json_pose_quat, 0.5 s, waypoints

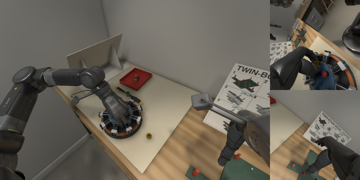R 528 -231 1074, 0 0 -100, 100 0 0, 96, tips 15 -12 123, 21 106 124, 4 106 125, -13 107 122, -28 104 102. L 444 122 937, 22 5 -97, 17 98 9, 16, tips 20 -30 124, 24 -62 125, 6 -60 125, -10 -41 58, -22 -40 52. Base. Camera 282 -162 1398, 51 53 -68, 67 -74 -8
{"right": {"position": [0.528, -0.231, 1.074], "rotation": [0.001, -0.707, -0.707, 0.001], "gripper": 0.096, "thumb": [0.015, -0.012, 0.123], "index": [0.021, 0.106, 0.124], "middle": [0.004, 0.106, 0.125], "ring": [-0.013, 0.107, 0.122], "little": [-0.028, 0.104, 0.102]}, "left": {"position": [0.444, 0.122, 0.937], "rotation": [0.108, 0.088, 0.990, 0.037], "gripper": 0.016, "thumb": [0.020, -0.030, 0.124], "index": [0.024, -0.062, 0.125], "middle": [0.006, -0.060, 0.125], "ring": [-0.010, -0.041, 0.058], "little": [-0.022, -0.040, 0.052]}, "base": [0.000, 0.000, 0.000]}

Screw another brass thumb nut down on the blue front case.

{"left": {"position": [0.443, 0.122, 0.937], "rotation": [0.111, 0.163, 0.980, 0.034], "gripper": 0.001, "thumb": [0.012, -0.045, 0.119], "index": [0.023, -0.057, 0.123], "middle": [0.006, -0.055, 0.122], "ring": [-0.010, -0.042, 0.056], "little": [-0.022, -0.041, 0.052]}}
